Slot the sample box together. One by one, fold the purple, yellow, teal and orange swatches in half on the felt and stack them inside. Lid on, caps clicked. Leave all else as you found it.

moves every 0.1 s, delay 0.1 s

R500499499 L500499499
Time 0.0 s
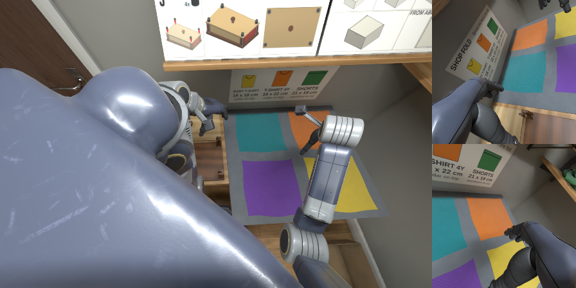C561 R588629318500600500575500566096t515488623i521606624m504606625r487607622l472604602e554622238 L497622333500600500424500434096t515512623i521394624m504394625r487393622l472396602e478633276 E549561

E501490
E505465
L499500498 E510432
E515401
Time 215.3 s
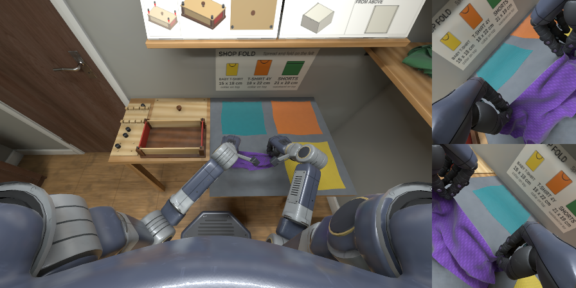C560 R562666331497600508472492596000t514539623i521549625m505549624r487547621l473549610e544633234 L519666332503600508470509405000t516458622i522452625m507448627r487453622l473451609e454633249 E500560

R500514512503500500500 L500513513503500499500
R500513513504500500500 L499514512503500499500
R500514513503500501500 L499514512503500499500
R499514512503500501500 L499514513503500499500
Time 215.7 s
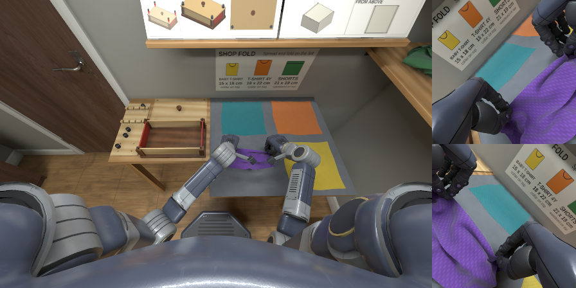C560 R562672338497599512472487595000t514539623i521549625m505549624r487547621l473549610e546633236 L519672338504599512470513405000t516458622i522452625m507448627r487453622l473451609e455633250 E500560

R500513512503500500500 L500513512503500499500
R500510510503500500500 L500511509503500499500
R500507506 L499507506
R500503502 L499503503
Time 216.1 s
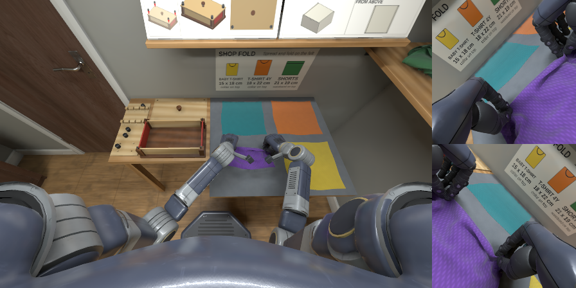C560 R563678343496599516472484595000t514539623i521549625m505549624r487547621l473549610e549634238 L520678343505599516470517406000t516458622i522452625m507448627r487453622l473451609e456633251 E500560

R499501500
R499500499501501500500
L500500499501500500500
R500499499
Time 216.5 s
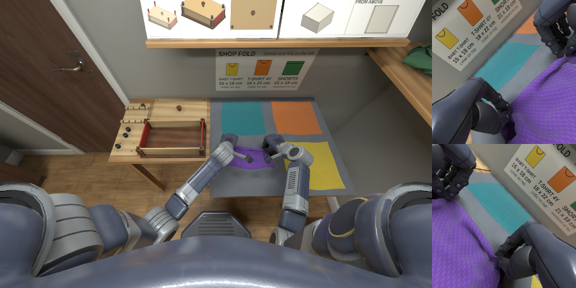C560 R562678343496599517473483595000t514539623i521549625m505549624r487547621l473549610e549634238 L519678344505599516470517406000t516458622i522452625m507448627r487453622l473451609e457633252 E500560

hold
L499499499
hold
hold
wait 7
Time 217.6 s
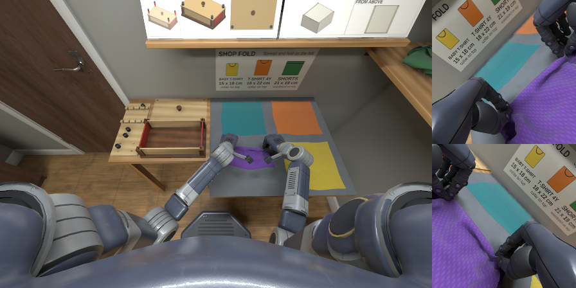C560 R563678343496598517473483595000t514539623i521549625m505549624r487547621l473549610e549634238 L519678344505598517470518406000t516458622i522452625m507448627r487453622l473451609e456633252 E500560

hold
hold
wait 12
R499494498 L499494497
R499487496 L499487495
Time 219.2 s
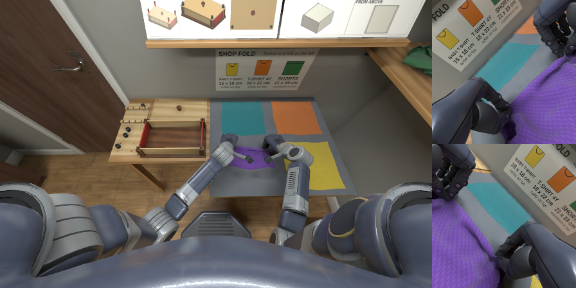C560 R563678343496598517473483595000t514539623i521549625m505549624r487547621l473549610e549634238 L520678344505598517470518406000t515458622i522452625m507448627r487453622l473451609e456633252 E500560

R500480493 L500480493
R500475491 L500476492
R499473491 L499474491
R499473492 L499473492
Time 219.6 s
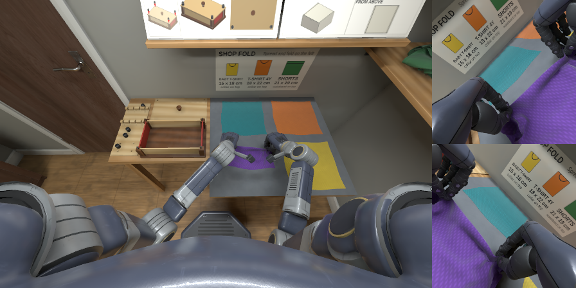C560 R563671341496598517473483595000t514539623i521549625m505549624r487547621l473549610e548634237 L520670341505598517470518406000t515458622i522452625m507448627r487453622l473451609e455633251 E500560

R499473493 L499473493
R499473493 L499473493
R498474495 L498473494
R497474497 L498473497e508499501
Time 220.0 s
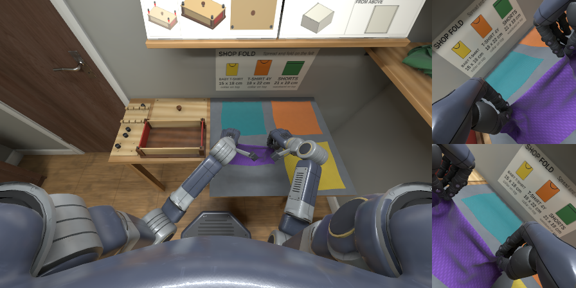C560 R562659338496598517473483595000t514539623i521549625m505549624r487547621l473549610e547633236 L519659338505598517470518406000t515458622i522452625m507448627r487453622l473451609e455633250 E500560

R496473500 L497474500
R496473502 L496474502
R495473504 L494473504
R494474505 L494474505
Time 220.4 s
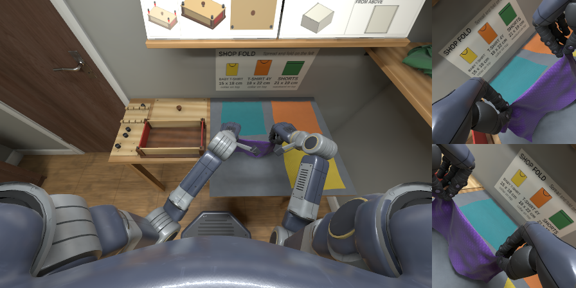C560 R561647338496598517473483595000t514539623i521549625m505549624r487547621l473549610e550634240 L518647338505598517470518406000t515458622i522452625m507448627r487453622l473451609e459632252 E500560

R494474506 L494474506
R494474507 L494474507
R492475506e520498518 L492476507
R489478505500499501500e518497517 L490478506
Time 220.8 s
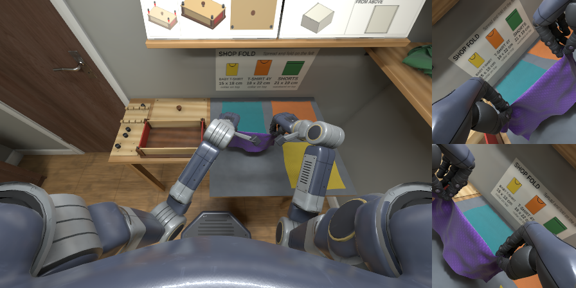C560 R559636341496598517473483595000t514539623i521549625m505549624r487547621l473549610e557634247 L516636341505598517470518406000t515458622i522452625m507448627r487453622l473451609e463631256 E500560

R487482505 L486482505
R483486505 L483486504
R479490504 L479490503
R476493503 L476492503
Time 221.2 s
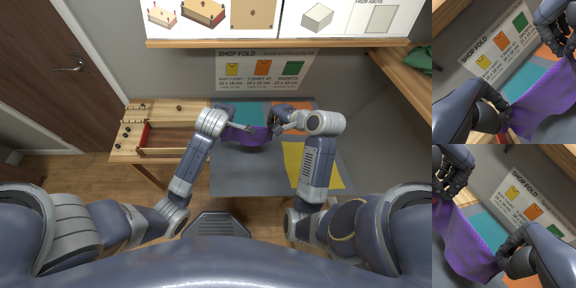C560 R553628343495598517472483595000t514539623i521549625m505549624r487547621l473549610e562632253 L510628344505598517470517406000t515458622i522452625m507448627r487453622l473451609e465630259 E500560

R474495502 L474496502
R473497502 L473498502
R472499502 L472499502500499500500
R472499502 L472499502
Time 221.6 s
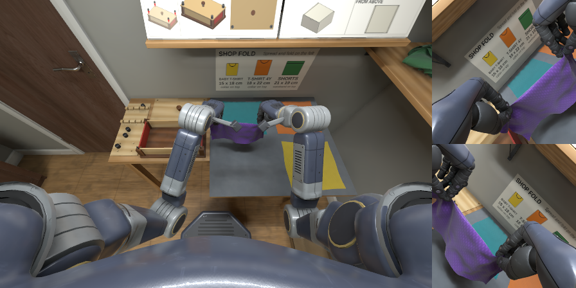C560 R542626345495598517472483595000t514539623i521549625m505549624r487547621l473549610e563632256 L500626345505598517470518406000t515458622i522452625m507448627r487453622l473451609e463630259 E500560

R472498502 L472498501
R472498503 L472498501
R473499502 L472499502
R473499502 L472499502
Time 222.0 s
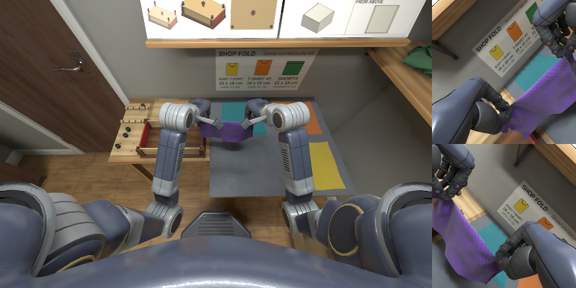C560 R530626347495599517472483595000t514539623i521549625m505549624r487547621l473549610e563631260 L488626346505598517471518406000t515457622i522452625m507448627r487453622l473451609e460631259 E500560

R472498502 L472498502
R472498502 L473499501
R473499501500499500500 L473499501
R473500500 L472499500
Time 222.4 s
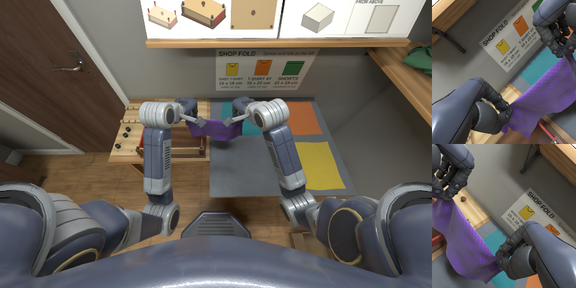C560 R518625348495599517472483594000t514539623i521549625m505549624r487547621l473549610e562630266 L476625348505598517471518406000t515458622i522452625m507448627r487453622l473451609e458632259 E500560

R473499500 L472499500500499500500
R472499500 L473500500
R472500500501500500500e496494516 L473500500
R473500500 L473500499
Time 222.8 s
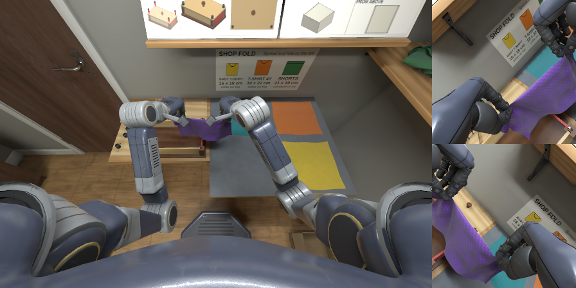C560 R506626348495599516471483594000t514539623i521549625m505549624r487547621l473549610e560628272 L464625348505598517472518406000t515458622i522452625m507448627r487453622l473451609e456632260 E500560

R473500500 L472500499
R472500499 L472500499
R473500499 L473500499
R473500499500499500500 L473500499
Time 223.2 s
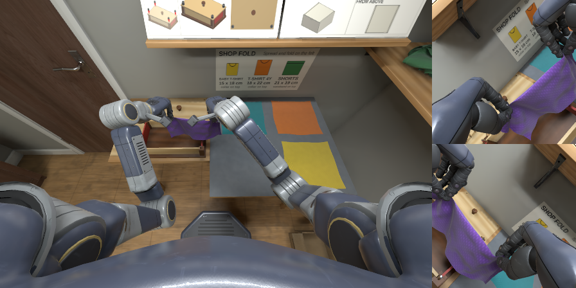C560 R494626349496598517471483594000t514539623i521549625m505549624r487547621l473549610e557625278 L451626348505598517472517406000t515458622i522452625m507448627r487453622l473451609e455631262 E500560

R473500499 L473500499e500497510
R473500499 L473500499e500496511
R473500500 L473500499
R473500500 L473500499500499500500
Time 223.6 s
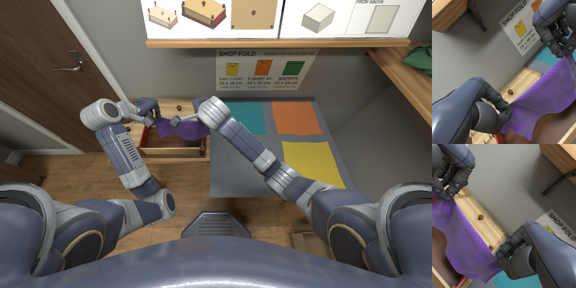C560 R482626349496599516471483594000t514539623i521549625m505549624r487547621l473549610e551622284 L439626348505598517472518406000t515458622i522452625m507448627r487453622l473451609e454630266 E500560

R473500499 L473500499
R474500499 L474500499
R479505499 L479505499
R485510498 L485510498
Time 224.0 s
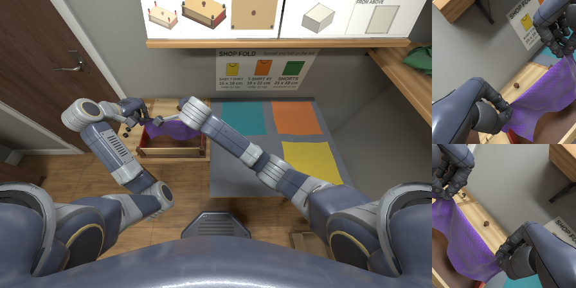C560 R470627349496599516471483594000t514539623i521549625m505549624r487547621l473549610e544618289 L427626348505598517472518406000t515457622i522452625m507448627r487453622l473451609e452629271 E500560

R493512497 L492512497
R499512497 L499511497
R502507498 L502507498
hold
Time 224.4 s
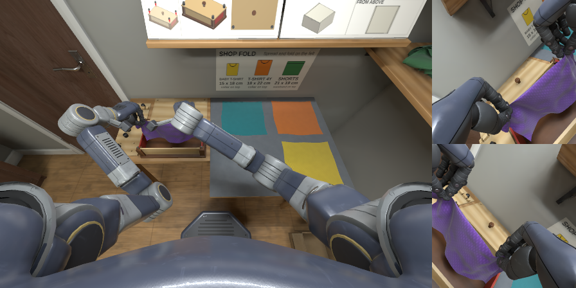C560 R466632349496599516471483594000t514539623i521549625m505549624r487547621l473549610e543618288 L423631348505598517472518406000t515457622i522452625m507448627r487453622l473451609e451629269 E500560

R501500499
hold
L500499499
R501499499
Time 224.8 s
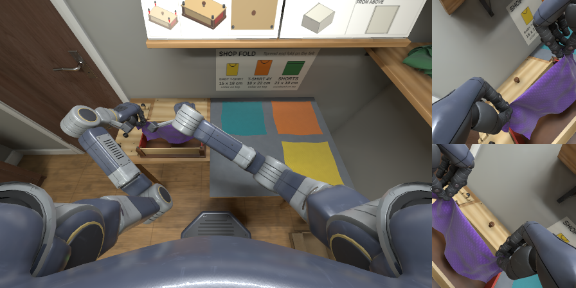C560 R466633349495599517471483594000t514539623i521549625m505549624r487547621l473549610e543619287 L423632348505598517472517405000t515457622i522452625m507448627r487453622l473451609e451630268 E500560

R502499499 L501499499
L502498499
R502499499
hold
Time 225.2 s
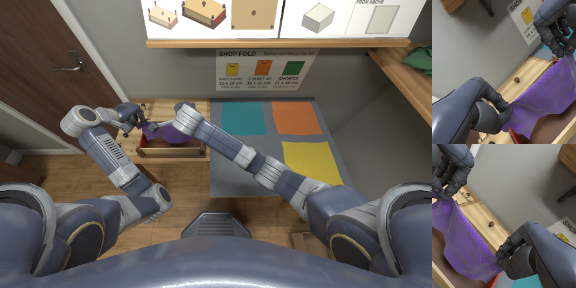C560 R466632349495599517471483594000t514539623i521549625m505549624r487547621l473549610e543619287 L423632348505598517472517405000t515457622i522452625m507448627r487453622l473451609e451630268 E500560

hold
hold
hold
hold
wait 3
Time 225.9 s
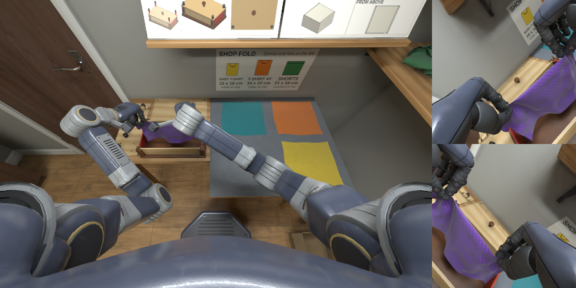C560 R466632349495599517471483594000t514539623i521549625m505549624r487547621l473549610e543619287 L423632348505598517472517405000t515457622i522452625m507448627r487453622l473451609e451630268 E500560

hold
hold
hold
hold
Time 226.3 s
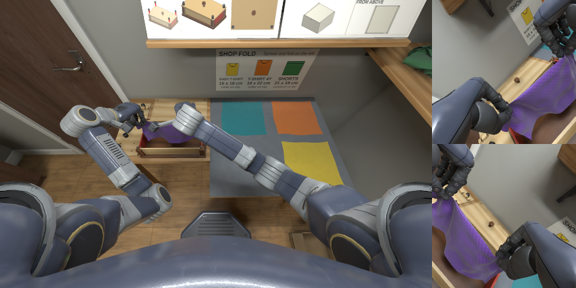C560 R466632349495599517471483594000t514539623i521549625m505549624r487547621l473549610e543619287 L423632348505598517472517405000t515457622i522452625m507448627r487453622l473451609e451630268 E500560

hold
hold
hold
hold
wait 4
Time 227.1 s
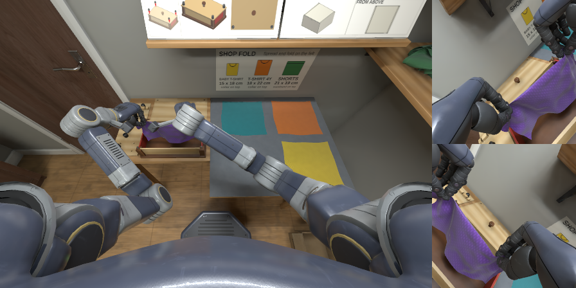C560 R466632349495599517471483594000t514539623i521549625m505549624r487547621l473549610e543619287 L423632348505598517472517405000t515457622i522452625m507448627r487453622l473451609e451630268 E500560

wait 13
R501503498 L501503498
R501508497 L501508497
R501513496 L501513496
R501515495 L501516495
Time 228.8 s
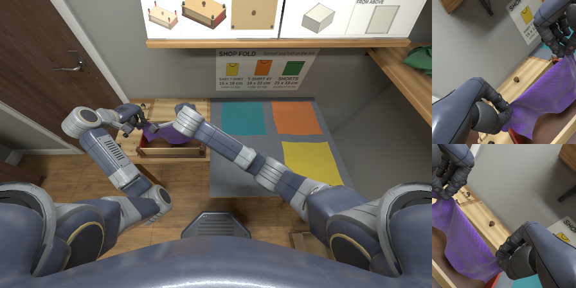C560 R467634348496599517471483594000t514539623i521549625m505549624r487547621l473549610e544620286 L423634347505598517472517405000t515457622i522452625m507448627r487453622l473451609e451630267 E500560

R501517494e506505494 L501517494
R501518493 L501517493
R501517494 L501517494
R501517495 L501517495
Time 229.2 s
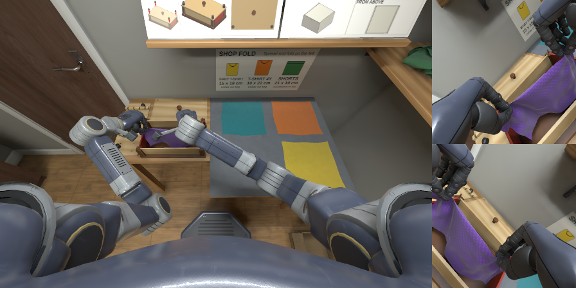C560 R467642346495599517471483594000t514539623i521549625m505549624r487547621l473549610e545622283 L423641345505598517472518405000t515457622i522452625m507448627r487453622l473451609e451632260 E500560

R501516498 L501516497501500500500
R501515501501500501500 L501515501
R501514505503500501500 L501514505502500500500
R501514508503500501500 L501513509503500499500
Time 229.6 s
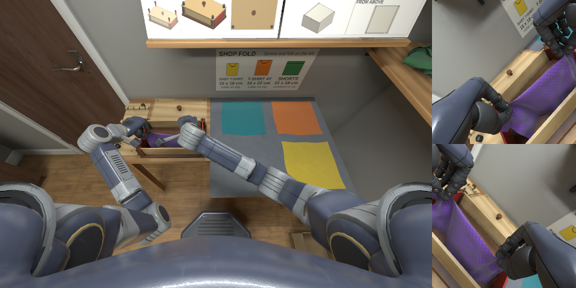C560 R467649346495598517471482594000t514539623i521549625m505549624r487547621l473549610e547624280 L423649345505598517472518406000t515457622i522452625m507448627r487453622l473451609e451633255 E500560

R501514510503500501500i497480490 L501513511503500499500
R501513511503500501500 L500513511503500499500
R502513511503500501500 L501513511503500500500
R502513512503500501500t506533483 L501513511503500500500
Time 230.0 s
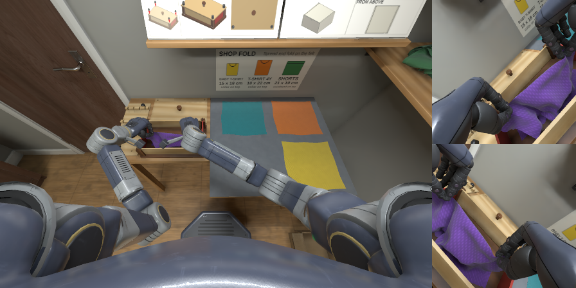C560 R467655350494598521471478593000t514539623i522548625m505549624r487547621l473549610e547625279 L423655350507597521473522406000t515457622i522452625m507448627r487453622l473451609e451633255 E500560

R501513511503500501500i497480489m500490495 L501513511503500499500
R501512511503500501500 L500513511504500499500
R501513511503500501500 L500513511
R501513511503500501500 L501513511503499500500
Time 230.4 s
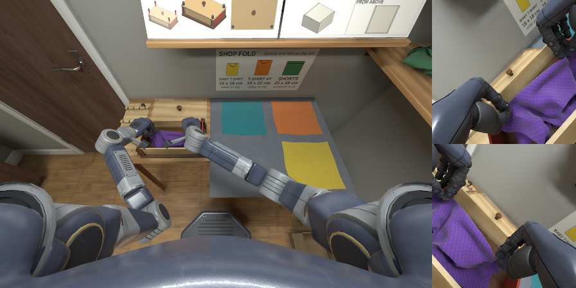C560 R467661356493597525471474592000t514539623i521549625m505549625r487547621l473549610e547624279 L423661355508596526473527408000t515457622i522452625m507448627r487453622l473451609e451633256 E500560

R501513511503500501500 L501513511503499499500
R501513511503500502500 L501513511503500499500
R501513511503500502500 L500513511503500500500
R502513511503500501500 L501512511503500500500
